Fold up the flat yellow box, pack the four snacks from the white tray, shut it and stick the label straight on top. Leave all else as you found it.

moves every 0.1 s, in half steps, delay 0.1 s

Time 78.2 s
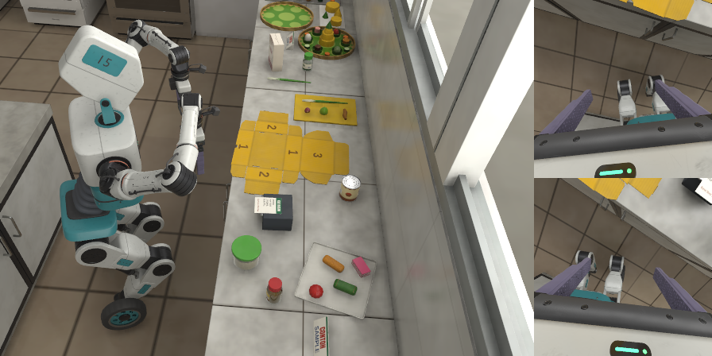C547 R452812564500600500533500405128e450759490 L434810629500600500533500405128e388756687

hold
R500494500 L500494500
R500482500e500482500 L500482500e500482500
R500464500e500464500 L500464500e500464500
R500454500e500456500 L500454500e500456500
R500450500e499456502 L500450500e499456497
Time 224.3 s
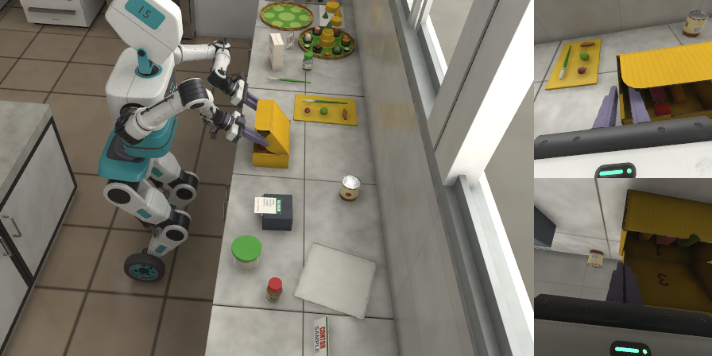C547 R520826605586550494507500600002e455734562 L519828658580560494493499400022e464803735

L472504534497504534500
R500502500 L499486577487506534500
R498506499499500497500 L537468575482508534500
R497510501500500493500e517524499 L574452537481510533492
R496514499499500490500e524534499 L590446491481510533500
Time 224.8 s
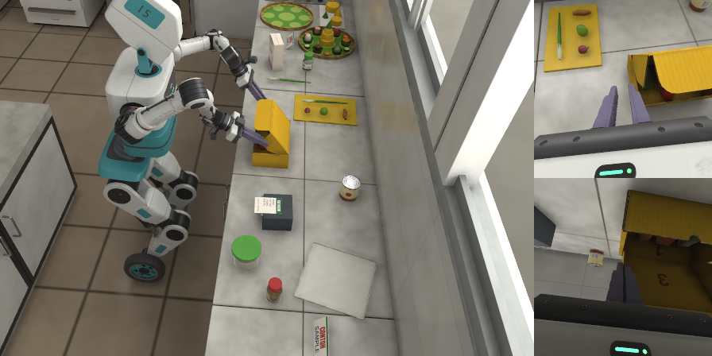C547 R520827605587548494507500600002e455735563 L520824670557581484489488401022e457796747

R496516499499500490500e524534499 L585450456481510533485
R497518498500500493500e522532500 L571468430482508534500
R497518498500500493500e520532499 L559490412483508532478
R497520498499500494500e521536497 L544520402485508533500
R497520498501500496500e519536496 L527548402485508533500
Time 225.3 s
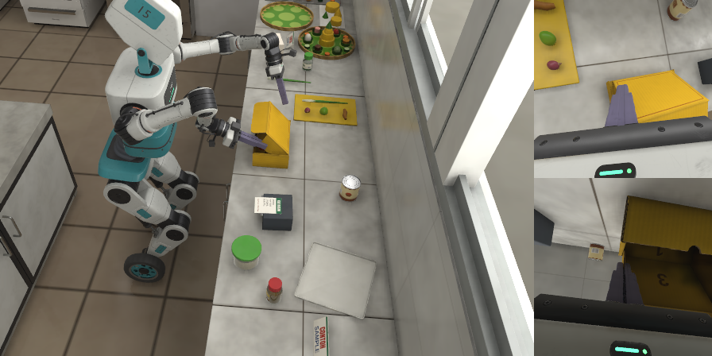C547 R519830605593537493507500600002e462744564 L540816654526589464488466407000e472789728

R498518499e511524495 L502560403489506527500
R499514497502502504500 L477560405494504516500
L471546425498502506500
R499512497500500507518 L481528456499500502500
L491512482
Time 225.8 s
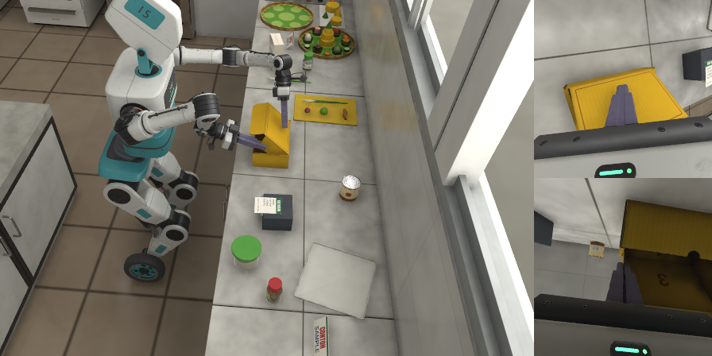C547 R518831605594533493507500600002e465750564 L537828631509590457490457410000e478793707

hold
R501510498 L498504496
hold
hold
hold
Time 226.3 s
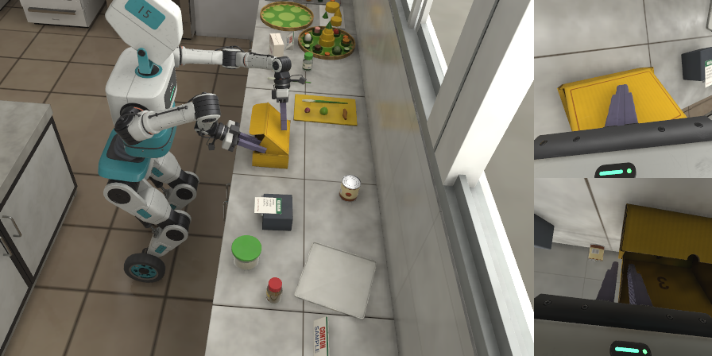C547 R518832605593536493507500600020e465750564 L537829630509590456491457410000e478794707

R487502498501500510500e494496479
R468504498502500523500e488494453
R456504497503500531500e481486446
R456504497503500531500
R461492472506498531500
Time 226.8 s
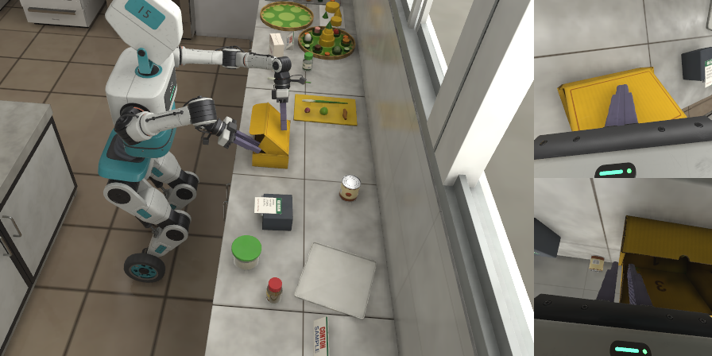C547 R511833605586551494507500600020e462748556 L537829630509590456491457410000e478794707

R468474436510496528500
R463448447514494526500e402472365
R453428488514492526489e407474405
R460428538514492526500e440468467
R477442574513494528480
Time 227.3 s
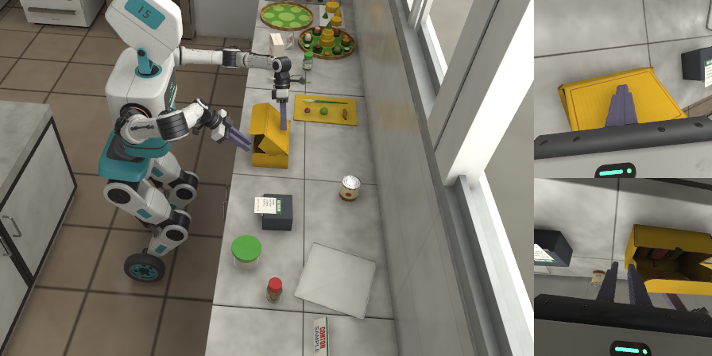C547 R500820597570571505503490599020e442740528 L537829630509590456491457410000e478794707

R494460595513494528500 L500504500
R505474604513494528500
R513494603511496524500e547496570
R520514600509498516500e550504577
R519522575506498509500e541510561
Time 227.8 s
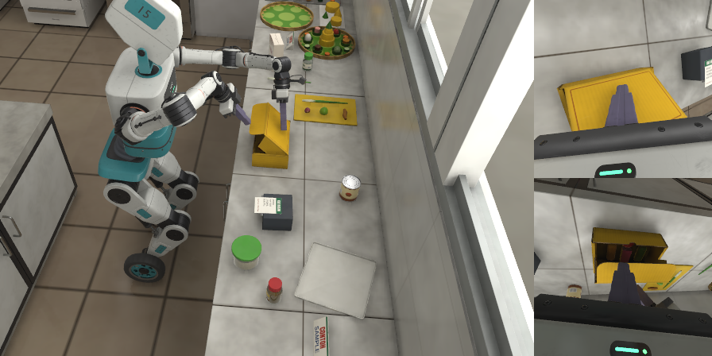C547 R500813623550585516502480598000e446735540 L537829630509590456491457410000e478794707

R516520542
R508512517
hold
hold
hold
hold
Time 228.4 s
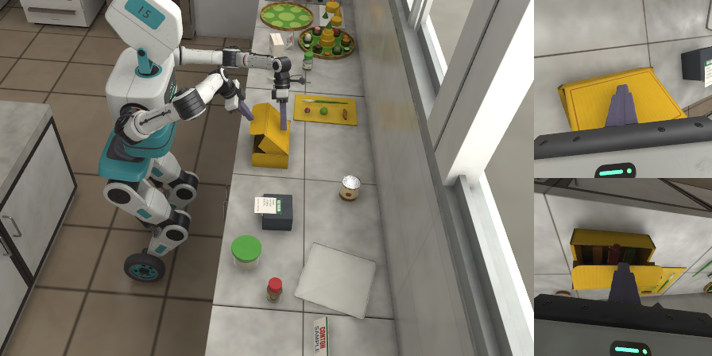C547 R503816632548586518502478598000e453736550 L537829630509590456491457410000e478794707

hold
R502500497
hold
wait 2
R499528497 L493506500
R499554497 L488508499
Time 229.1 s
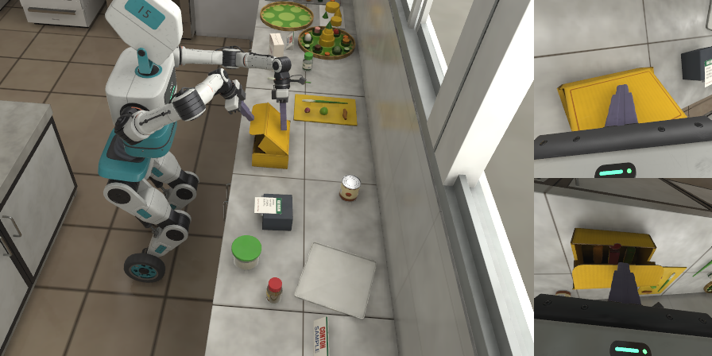C547 R503816632548586518502478598000e453736550 L537829630509590456491457410000e478794707

R506556499 L488510499
R513542499 L492508502
R516534498 L493508500
R517528499 L493508500
R517526499e509510508 L490508501
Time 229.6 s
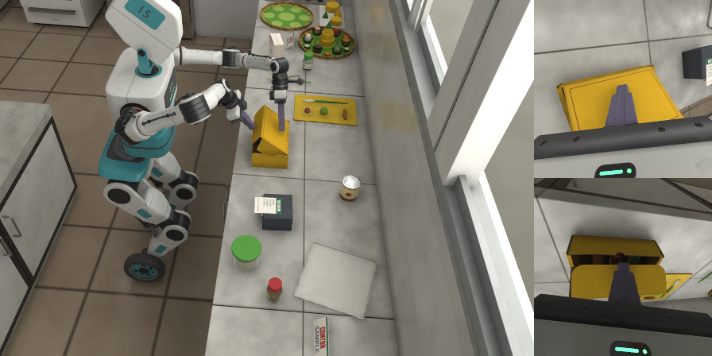C547 R505829631548586518502478598000e457741551 L535830630509589456491457410000e478795708

R516522498e507508507 L490510501
R511518498e507508504 L490510501
R508514498 L490512501
R504510501 L490512501
R499506502 L490514501
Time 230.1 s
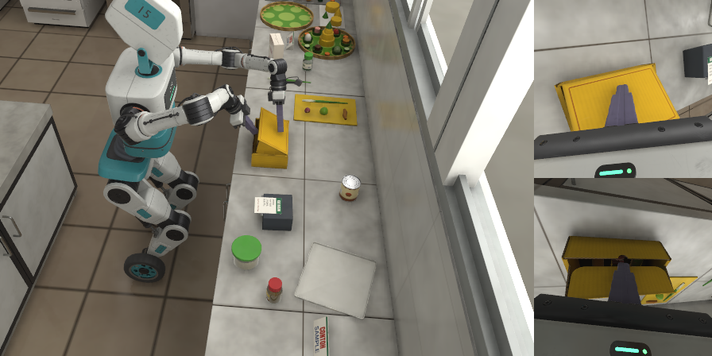C547 R508834631548586518502479598000e459744553 L534832630510589456490457410000e477797710

hold
hold
R501498498
hold
R503498499
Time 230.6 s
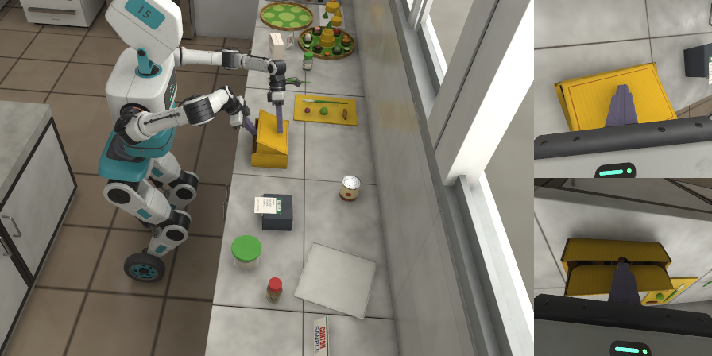C547 R507835631548586518502478598000e459744553 L533832630510589456490457410000e477797710

hold
R501498498 L493508500
R495496497 L490512501
R482488495 L488518499
R473478482498494496510 L488522499
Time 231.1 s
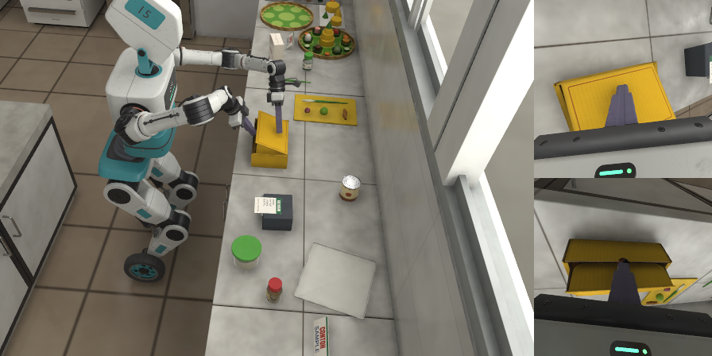C547 R506835630548586518502479598000e459744553 L532833630510589456490457410000e477798711

R477464444489474488509 L488524499
R486458409481454482514e435480396 L493524500
R497460392478448478500e420492382 L494524501
R508464390477448477514 L496520499
R516468390475448476500e416546381 L497518501
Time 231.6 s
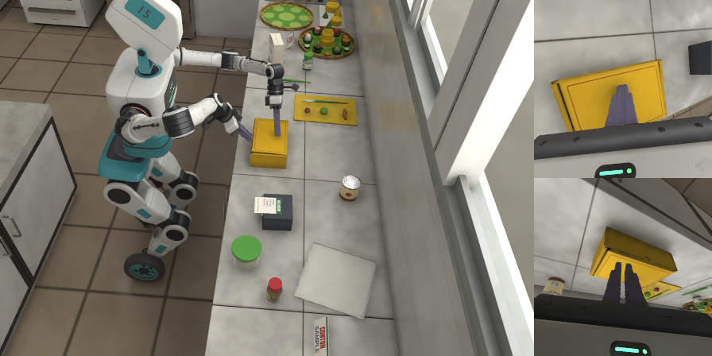C547 R502825610553581524467494594008e446740532 L531837630509589456490457410000e476800712

R520472391475450476521e416580381 L497518501
R519478388473452475500e415596397
R519486385472452474507e409594417 L497512501
R514496385470452473500e404592436
R507504385470454470500
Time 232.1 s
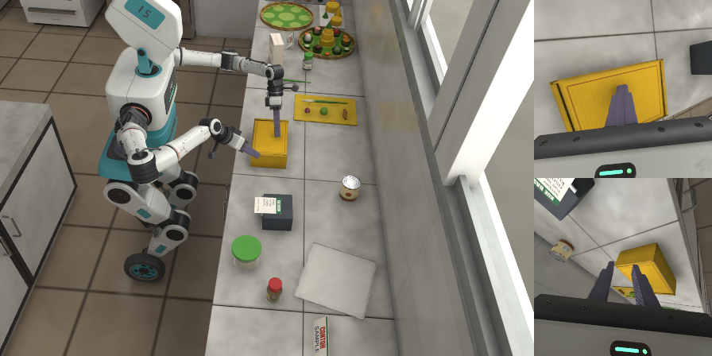C547 R507819580559574531431527567036e421761503 L531839630509589456490457410000e476801712

R503514387470456470500
R498522391471456471500
R493530395470458470500
R491534395470460470500
R488542396472464474500
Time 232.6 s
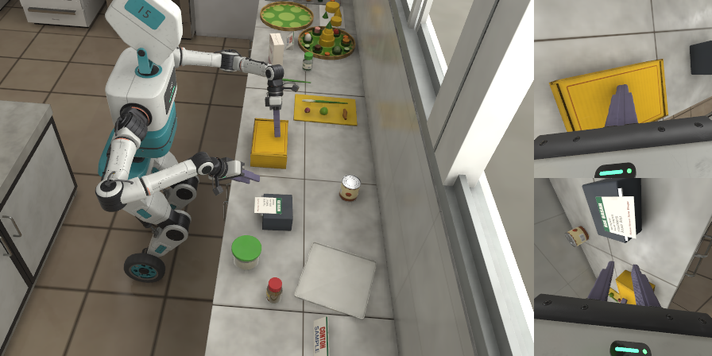C547 R506825549565566538424560525036e395784495 L531839630509589456490457410000e476801712

R486544399474470478500
R488536425484482487500
R492522454493494496500
R497512479
hold
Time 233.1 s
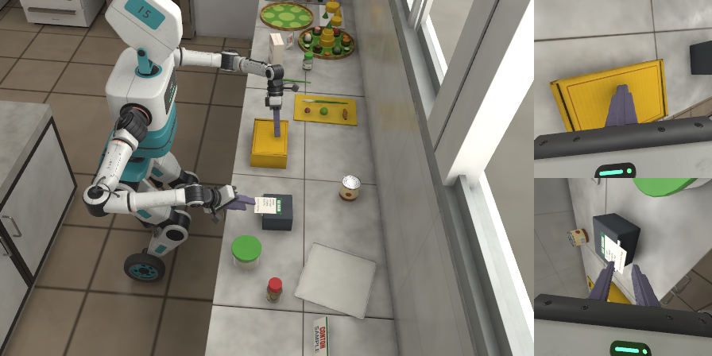C547 R503833529566563541431572502036e383792496 L531839630509589456490457410000e476801712

hold
hold
hold
hold
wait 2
R517516521500498500500 L497498501
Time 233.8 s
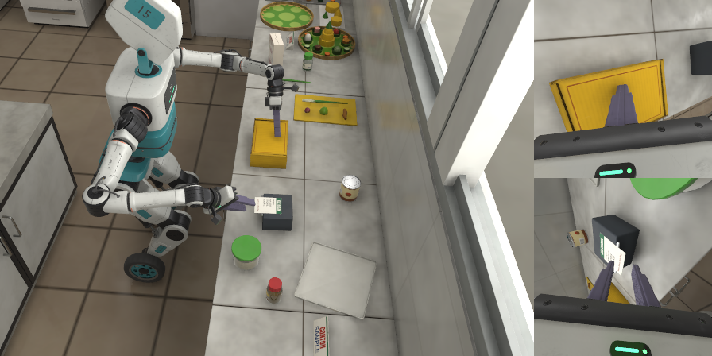C547 R503834529566563540431572502036e383792496 L531839630509589456490457410000e476801712

R532530538500496500500 L498484503502502501500
R544524527 L501472506504516493500
R548508508 L503464507506536484510e508468496
R531492501 L504466508508558477507
R509484501 L505470511511576473510
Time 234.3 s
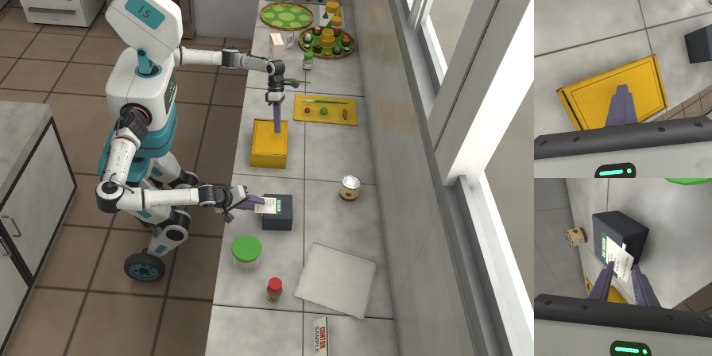C547 R513838535566563541430572500036e394785495 L531832631508590458470462413000e477797711

R500486500 L504470512510584471500
L506468513508584469506
L507470514508584469500
L506472513508586469506
L504472515507586471500
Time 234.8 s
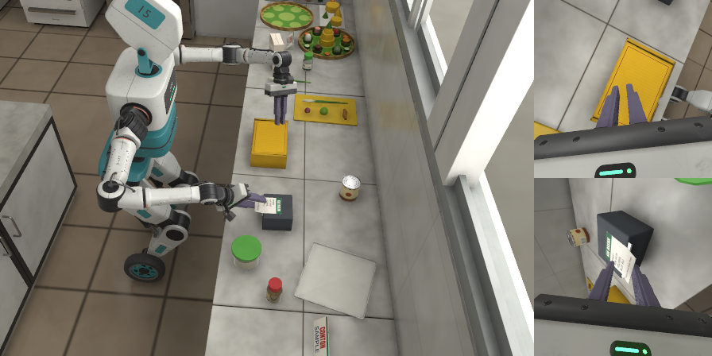C547 R513835535566563541431572501036e395785495 L532824635501593462409485461022e479789707

R498500499500500500464 L506474516505580474500
L503484509503550485500
R500500500
hold
L504502501500500500500
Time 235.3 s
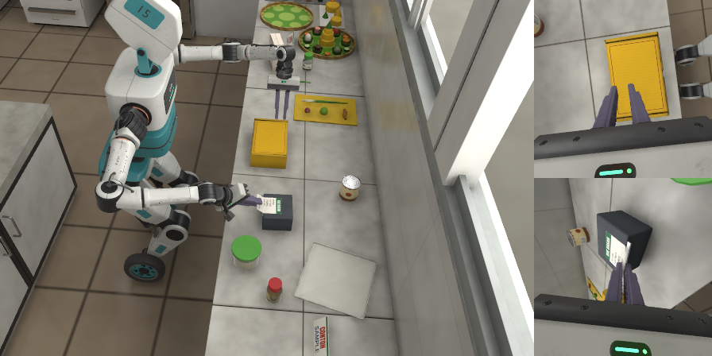C547 R512835534566563541431572501000e394785495 L533819637498594465400500506022e479784704

hold
hold
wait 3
L501504498
hold
hold
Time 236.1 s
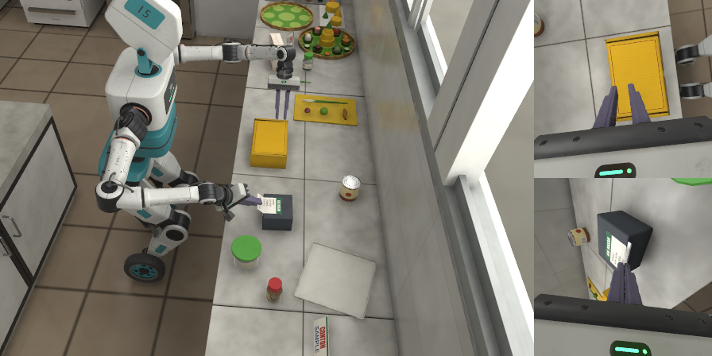C547 R512835534566563541431572501000e394785495 L533820637498594465400500506022e479784704

hold
R499460502
R494416506
R497408529
R514424555
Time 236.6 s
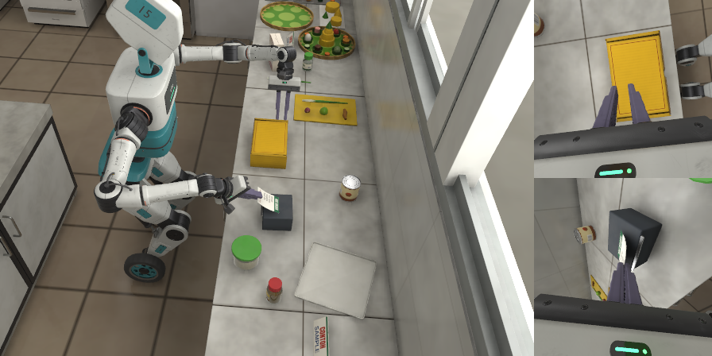C547 R512824536566563541431572501000e393785495 L533820637498594465400500506022e479784704

R527458583
R527484600
R524496608501502498500
R523498609
R522498608
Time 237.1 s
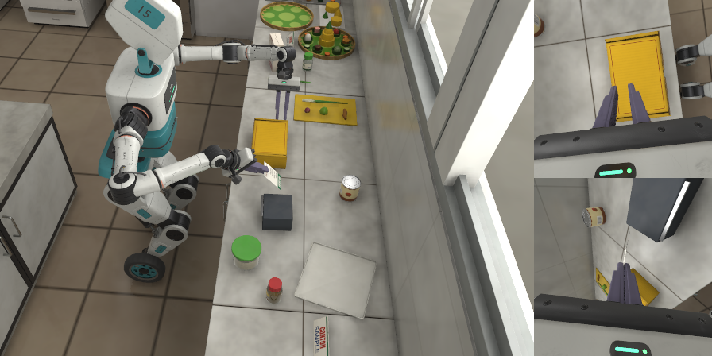C547 R518816560566563540431572501000e406776496 L533820637498594465400500506022e479784703

R519498609502502501500
R514500608
R512500609
R510500610501502498500
R509500609
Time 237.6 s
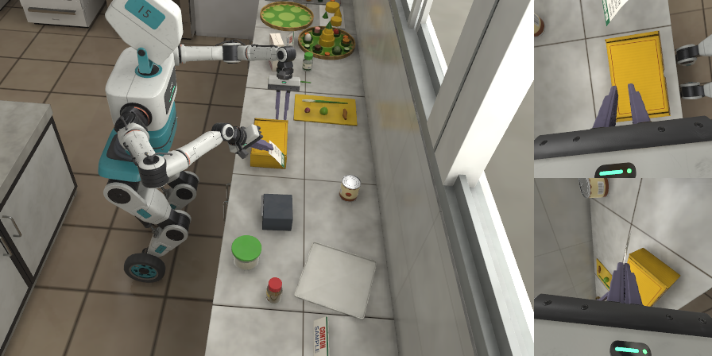C547 R523815590566563540430572502000e428766504 L533820637498594465400500506022e479784703

R509500609502502501500e581474566
R510500608502502501500e579474577 Le499494504
R507506608e573484578
R502512602501502498500e568494579
R499510581
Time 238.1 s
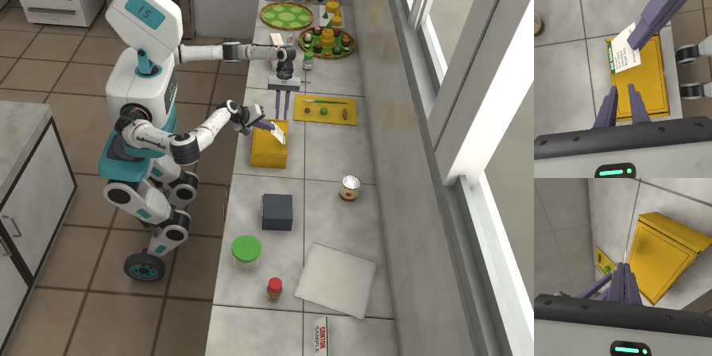C547 R525817620567563539430572503000e451760523 L533820637498594465400500506022e479784704

R498508554
R501504524
hold
hold
hold
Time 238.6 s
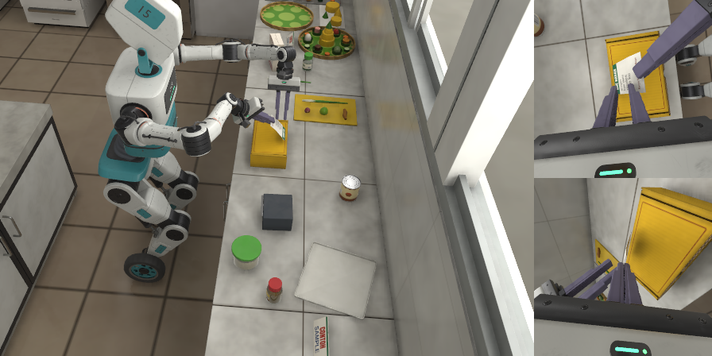C547 R525818630568563539431572504000e459760534 L533820637498594465400500506022e479783704

hold
R490514501
R478530500
R476536501
R476534501
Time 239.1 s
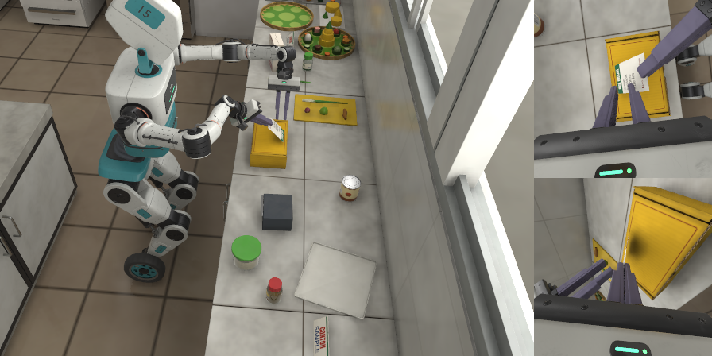C547 R522822630568563539431572504000e459762533 L533820637498594465400500506022e479783704

R477534502
R478536500e505516503 L499504497
R480538501 L492526480
R484536502 L484550463
R487530501 L484564463
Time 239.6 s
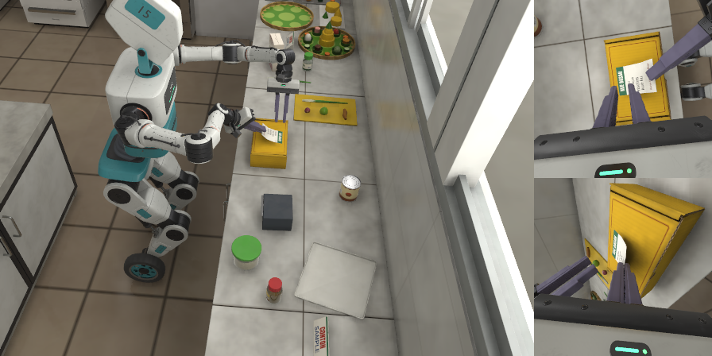C547 R516833631568562539431572504000e461769533 L532826633498594465400500506022e479787703

R490520501 L488566475
R494510501 L493552488
L498534496
L500520500
L500514500
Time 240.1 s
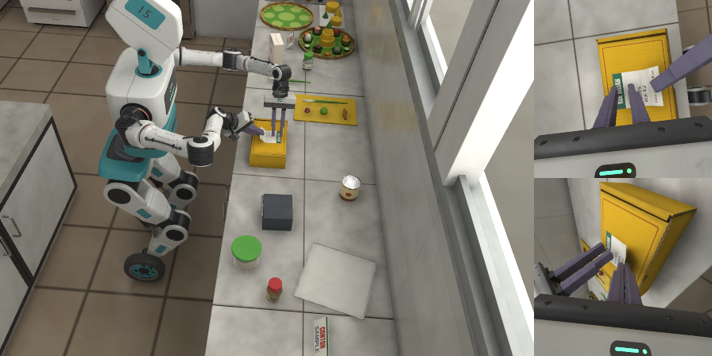C547 R515835631568563539431572504000e461771533 L530838630498594465400500506022e479794703

L500510500
R500498500500500500512 L500512500
R500494500
R500492500500500500514 L500514500
hold
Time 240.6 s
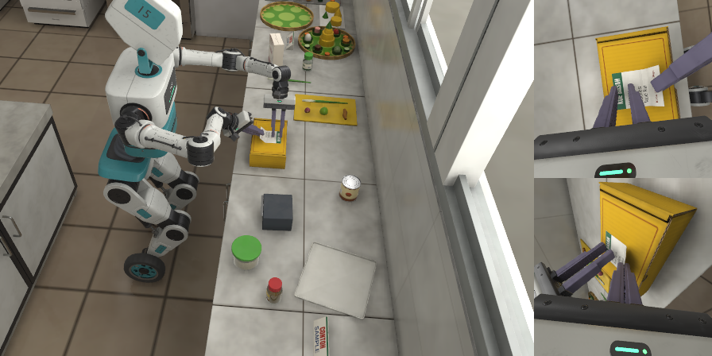C547 R515835631568563539431572504008e461771533 L530838630498594465400501506021e479795703

R497494501
hold
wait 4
R503502499
hold
hold
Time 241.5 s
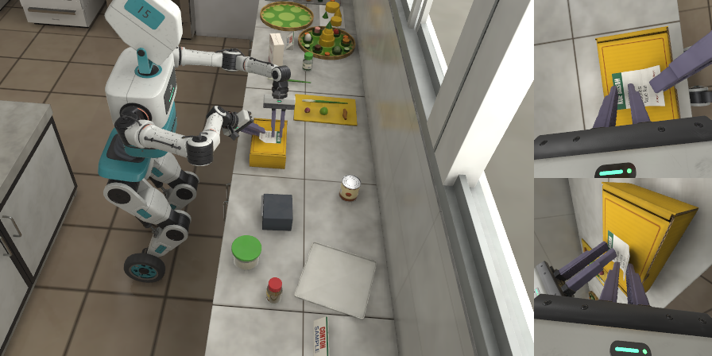C547 R515834631568563539431572504014e461770533 L530838630499594465400501506021e479795704

hold
R485486490
R468470476
R462466456501500503500 L500512500
R469468438500500507517e445468439 L500510500
R481470427500500514500e431462435 L500500500
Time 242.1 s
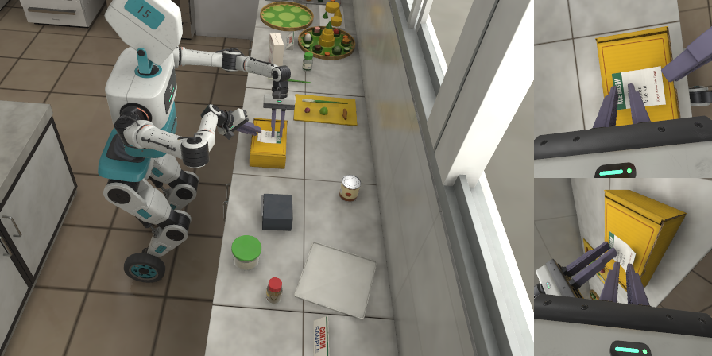C547 R509829625567563539430572504014e456767527 L530838630499594465400501506021e479795703

R492470422500500522536 L493490500
R496468420501500524500 L458492501499500497500
R498468424502500523540 L427504504500500493500e485518562
R498474438501500517523 L443516506e486518546
R498482456500500514500 L479518503
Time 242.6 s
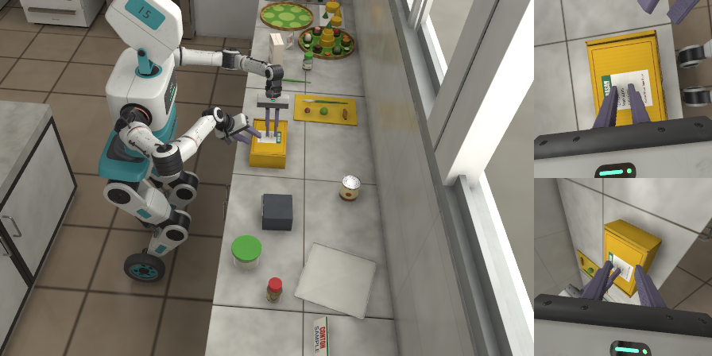C547 R506820605555573539419558505055e437761511 L522838630501594465400503506022e477797710

R499492476 L497514501
hold
hold
hold
hold
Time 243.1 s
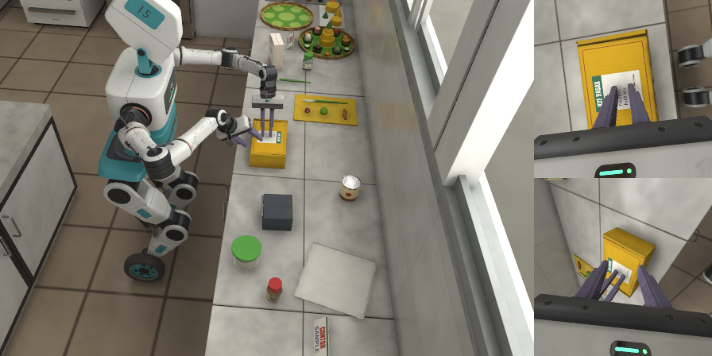C547 R505818599550577540415553505060e432761508 L519839630502594465400504505021e476798712

hold
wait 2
L496464509502502501505
L493418524502502501519
L489400553
L481416579500500500525
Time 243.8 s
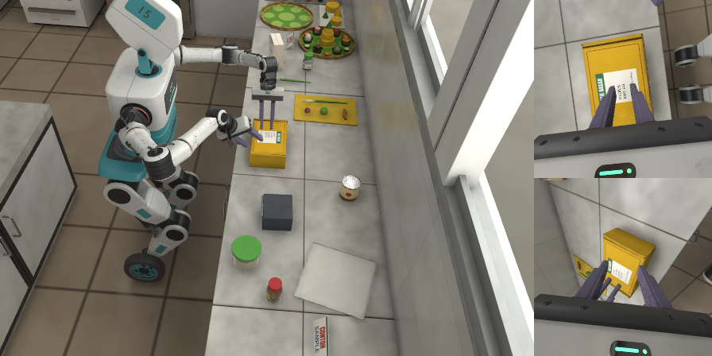C547 R506818598550577540415553505060e432761508 L518827634501594465400503506039e477794713

L480430595
L479440597500500500506e472472570
Re500498500 L482456577e474470557
L488472550e481472540
L496488521
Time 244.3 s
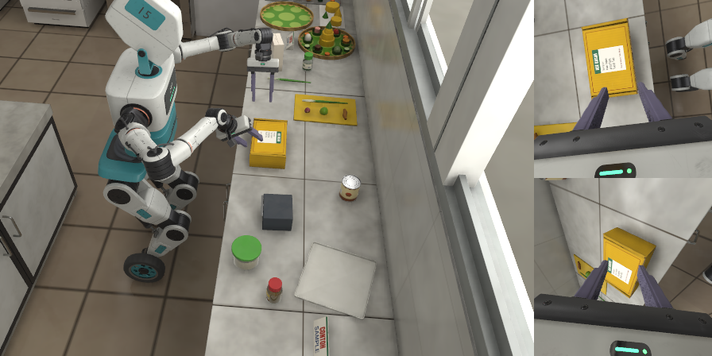C547 R506817599551577540415553505060e432761508 L513811657502594465400504506061e471786730

L498500506
R500500500
hold
hold
hold
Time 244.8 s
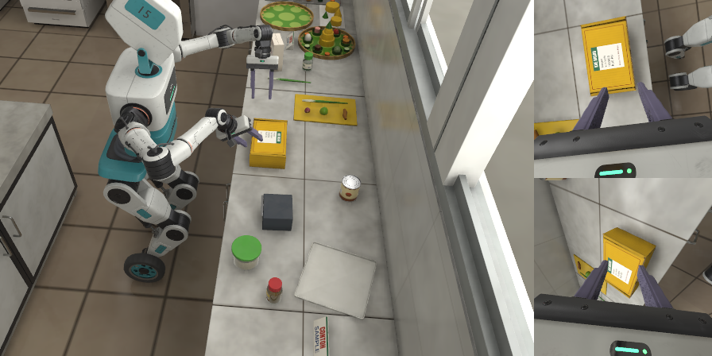C547 R505818599550577539415553505060e432761508 L513810658501594465400504506061e470784732

hold
hold
hold
hold
hold
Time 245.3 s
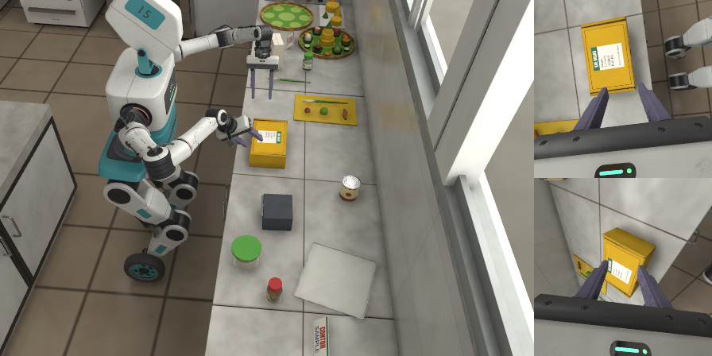C547 R505818599550577539415553505060e432761508 L513810658501594465400504506061e470784732

done
